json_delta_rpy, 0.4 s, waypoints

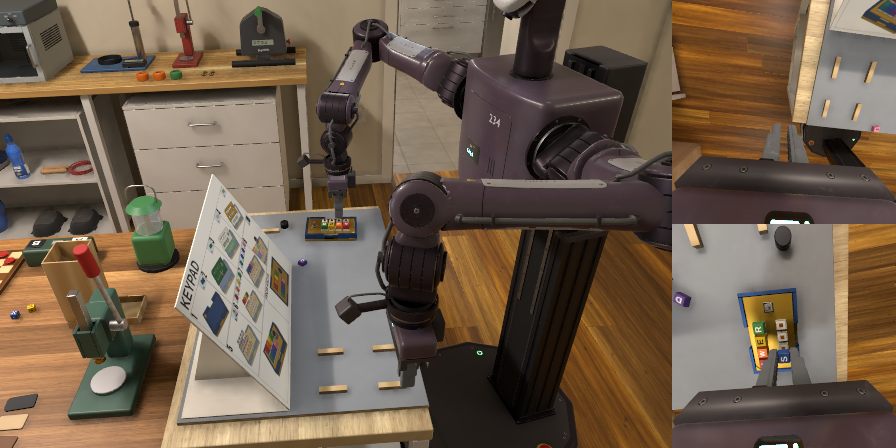R 375 -265 66, 0 0 -100, -29 -96 0, 17. L 450 386 190, 0 0 -100, -18 -98 0, 10. Base. Camera 668 855 800, -20 -81 -56, -96 26 -3

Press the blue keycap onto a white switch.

{"right": {"position": {"x": 0.9, "y": 0.8, "z": -2.3}, "grip": 0.00}, "left": {"position": {"x": 0.2, "y": 0.8, "z": -0.5}, "rotation": {"roll": -0.1, "pitch": 0.4, "yaw": 0.0}}, "base": {"forward": -0.2, "left": -0.5, "turn_left": 0.0}}
